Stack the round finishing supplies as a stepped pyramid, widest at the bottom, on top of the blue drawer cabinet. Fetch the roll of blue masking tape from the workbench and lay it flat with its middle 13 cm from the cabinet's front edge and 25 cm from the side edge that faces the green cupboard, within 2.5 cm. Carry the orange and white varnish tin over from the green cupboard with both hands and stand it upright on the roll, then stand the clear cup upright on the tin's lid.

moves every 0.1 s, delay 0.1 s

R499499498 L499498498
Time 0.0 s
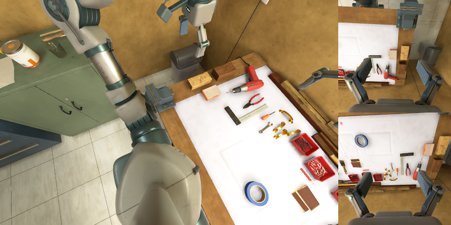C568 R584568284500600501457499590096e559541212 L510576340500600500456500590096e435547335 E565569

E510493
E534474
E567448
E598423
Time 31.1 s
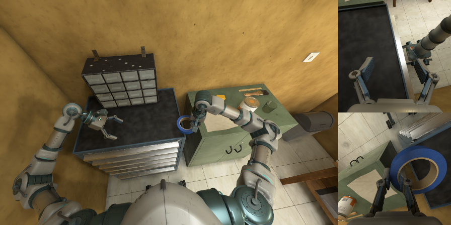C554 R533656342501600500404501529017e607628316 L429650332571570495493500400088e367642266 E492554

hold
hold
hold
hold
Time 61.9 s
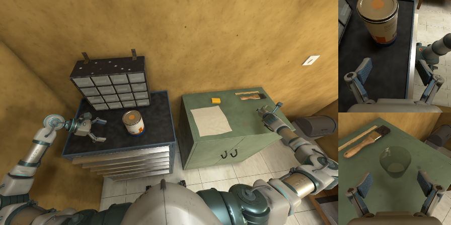C554 R670687386549558565580500440096e630627278 L407655333569571518525500403096e353637247 E492554

R511511514500500500500
R511512514
R510510513
R505505508
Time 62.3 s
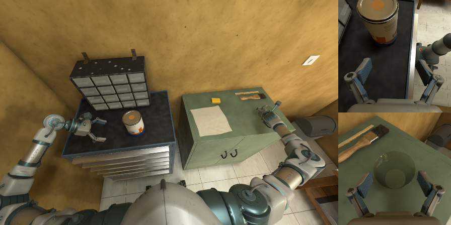C554 R675693393549558565580500440096e625633288 L407655333569571518525500403096e353637247 E492554

hold
hold
R499497498 L499499498
hold
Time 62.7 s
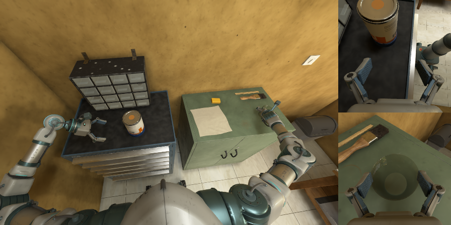C554 R676694395549558565580500440096e624634289 L407655333569571518525500403096e353637247 E492554

R499498499500500500466
hold
hold
hold
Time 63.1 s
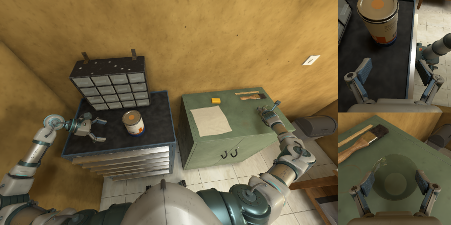C554 R677694394549558565580500440073e624634289 L407655333569571518525500403096e353637247 E492554

hold
hold
hold
hold
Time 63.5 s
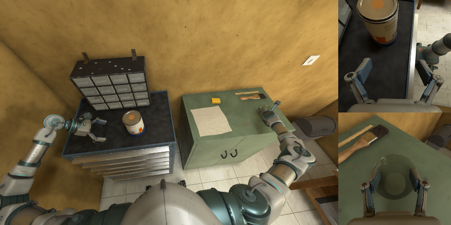C554 R677694395549558565580500440066e624634289 L407655333569571518525500403096e354637247 E492554

R496482496501497499500
R492466493501494499500
R486459490500493500500
R478461490500492501500
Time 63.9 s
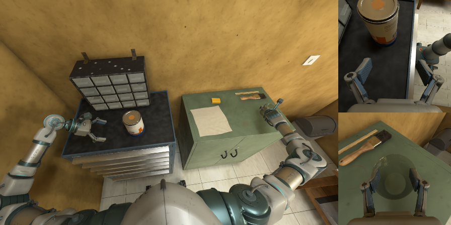C554 R673683392545557568583500445066e629627281 L407655333569571518525500403096e353637247 E492554

R466468491500491500500
R454475491500491500500
R448480491500491500500
R447484491500491500500
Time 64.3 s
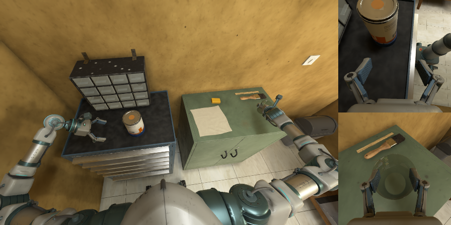C554 R656673389536557573590499456066e633620272 L407655333569571518525500403096e353637247 E492554

R445486491500491500500
R445486491500491501500
R445486491500491501500
R447487491500491500500
